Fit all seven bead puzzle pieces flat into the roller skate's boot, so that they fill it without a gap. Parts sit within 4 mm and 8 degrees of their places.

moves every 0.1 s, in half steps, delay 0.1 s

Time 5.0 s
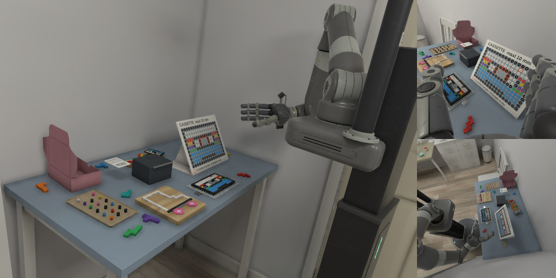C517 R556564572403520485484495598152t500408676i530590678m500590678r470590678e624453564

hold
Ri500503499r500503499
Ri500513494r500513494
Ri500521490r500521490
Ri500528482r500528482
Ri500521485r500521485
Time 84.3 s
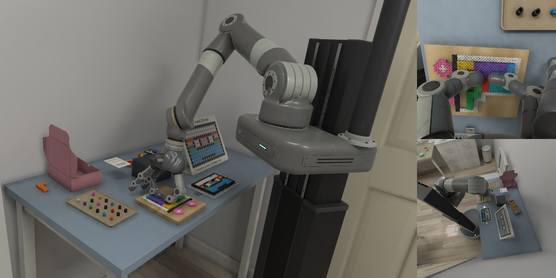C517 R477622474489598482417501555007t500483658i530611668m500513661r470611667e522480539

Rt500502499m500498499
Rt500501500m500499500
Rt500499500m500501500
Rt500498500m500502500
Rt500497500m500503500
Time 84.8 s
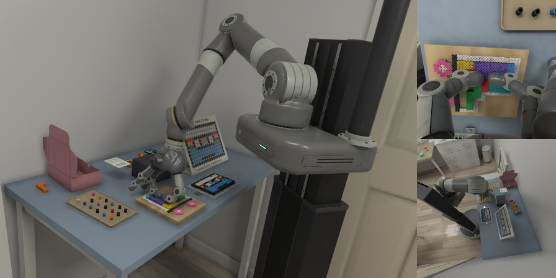C517 R477622474489598482416501555007t500483658i530611668m500513661r470611667e522480539

Rt500498500
hold
Rt500499500
Rm500502500
hold
Rt500501500m500502501
Rm500501501
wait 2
R500490500
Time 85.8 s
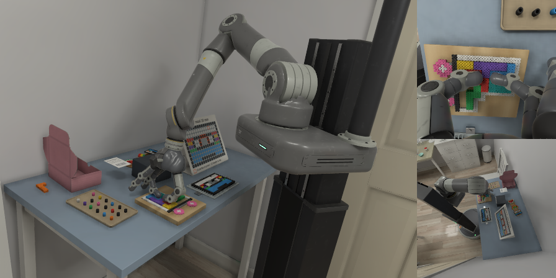C517 R477622474489598482416501555012t500481658i530611668m500517660r470611667e522480539

R498478498e508480495
R481466488505494506500i500505496r500505497e499476488
R461458473509488515500t500497500i500509493m500503499r500509493e484474481
R440450459516482523500t500488500i500511492m500511499r500511492e465476473
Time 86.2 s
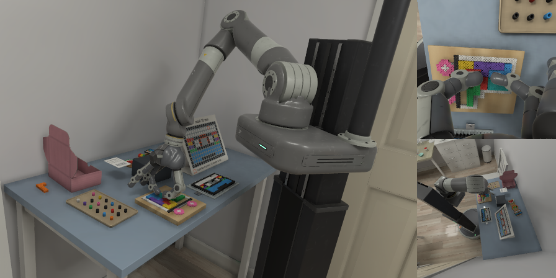C517 R475618473488598483416499553012t500481658i530611667m500517661r470612667e523476538

R423448449521478526500t500486501i500509493m500513499r500509493e449484467
R411448446523476528500r500506495e435486454
R405450447524476526500t500493500i500502498e431484446
R399454449522476522500i500503497e430482440
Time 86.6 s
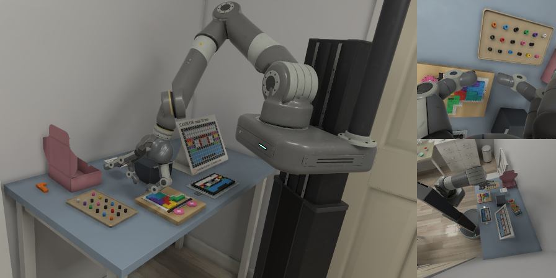C517 R458606463471596494411476537035t500470658i530622659m500528660r470623658e512471530

R393462454520478518500i500505496r500501499e434484438
R386476466517484508500e436494438
R380490479514490501500i500503497e439506443
R377506495509502491500e437522448
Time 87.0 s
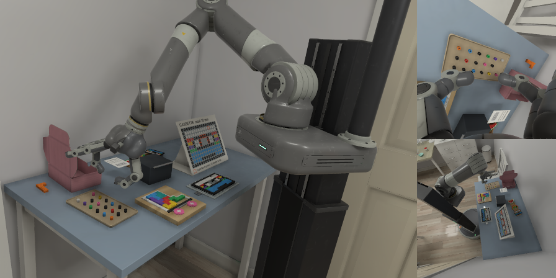C517 R435598454460592503410460518040t500467658i530624658m500530660r470624657e497468516

R383522511506514483500e435540452
R396530524506522479500e438552456
R411532532506526475500e442562459
R421534537506526475500
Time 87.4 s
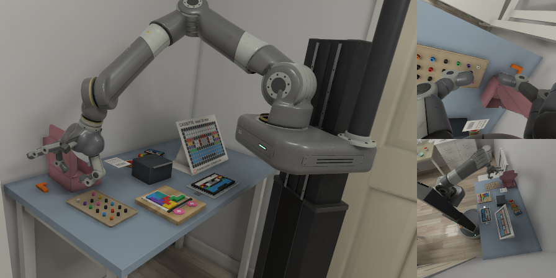C517 R409602455472595512407470523040t500467658i530625657m500530660r470624657e483477505

R431536540504524478500
R438534544504524480500
R446534547502520482500
R454534544501516484500
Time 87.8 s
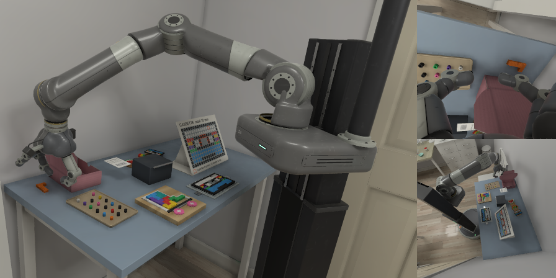C517 R394610464494598518409487540040t500467658i530625657m500530660r470624657e472493496

R458534542501516486500
R465536535501512488500
R476534526501508492500
R487524515
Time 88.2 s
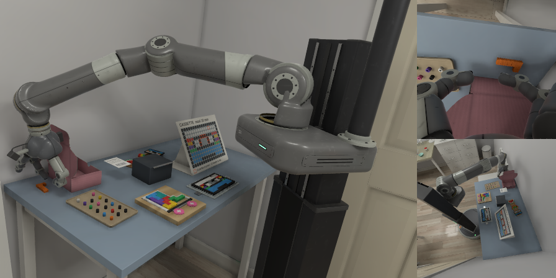C517 R385618473509598517414499550040t500467658i530625657m500530660r470624657e466510487

R494512505502502502500
R498504502
R500502500
hold
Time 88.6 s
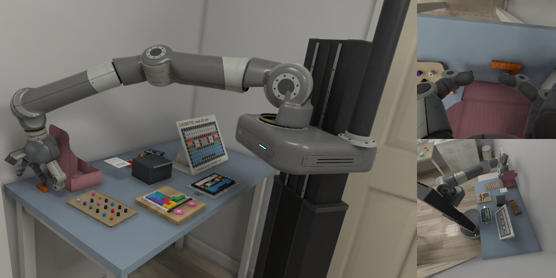C517 R384622475511598518415500552040t500467658i530625657m500530660r470624657e465515484

R500500500500500500500
hold
R500500500
R500502502
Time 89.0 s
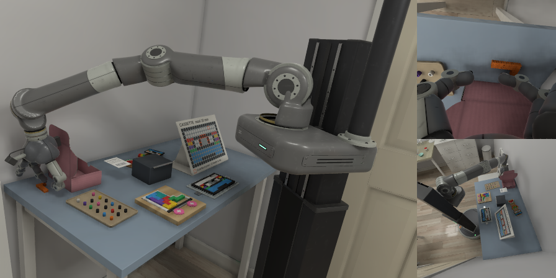C517 R384622475511598518415500552040t500467658i530625657m500530660r470624657e465515484

R498510504
R499520506
R498524504
R498518502
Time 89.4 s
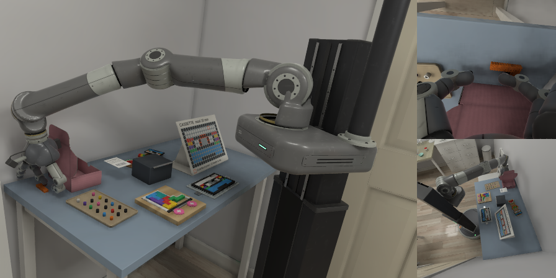C517 R383625476511598518415500552040t500467658i530625657m500530660r470624657e465517484

R500512500
R500508500
R502506498500498500500
hold
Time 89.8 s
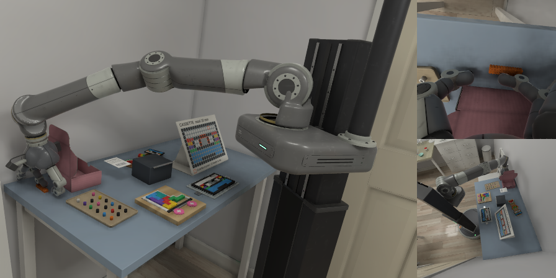C517 R383627476510598518415500552039t500467658i530625657m500530659r470624657e464520483

R505504493m500501502
R509504489
R514504479m500502502
R521504468m500502502
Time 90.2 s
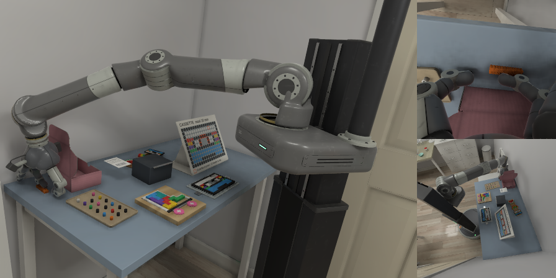C517 R384627475510598518414499552040t500467658i530625657m500530659r470624657e464519483

R526504457m500502503
R530504453
R532504451
R532506451
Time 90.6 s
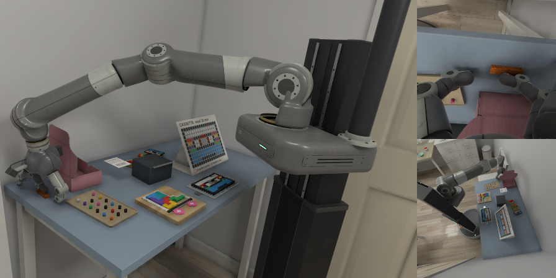C517 R389627466510598518414499552041t500467658i530625657m500532660r470624657e465514484

R530506453m500500502
R526506459
R520506472
R512506483m500499502
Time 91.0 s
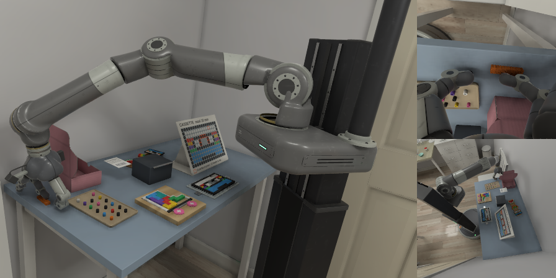C517 R395627457510598518414499552041t500467658i530625657m500531660r470624657e464510483

hold
hold
hold
hold
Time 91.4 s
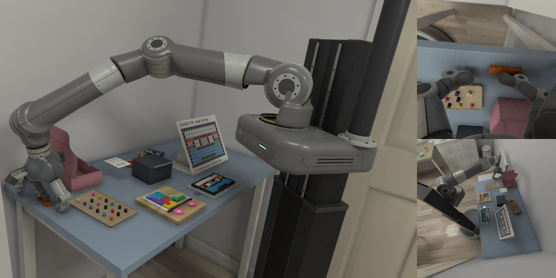C517 R396627456510598518414499552039t500467658i530625657m500529660r470624657e464509483

Rm500502502
hold
Rm500503502
R502498498
R502488500
R495468507498502502500m500503501
R487450515495504507500t500504500m500495499
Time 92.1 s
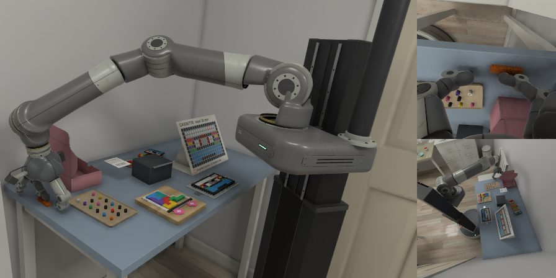C517 R396626456510598518414500552041t500467658i530625657m500531662r470624657e465508483

R471450535485508511500t500513500m500487498
R454466548480510518500m500489498
R456498546481508516500t500501499i500499501m500498498
R469526529487504511500t500499499i500494505m500498498r500495504
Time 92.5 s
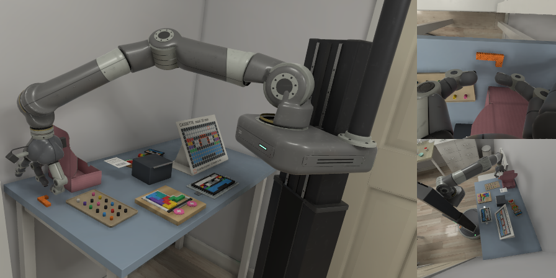C517 R389616462502600508417497556024t500475658i530625657m500522660r470624657e468503492

R485534511495502507500t500499500i500500501m500496500r500501500
R494524503498502504500t500502500i500501499m500496501
R500512500t500504500m500496501
Rt500501500m500500501
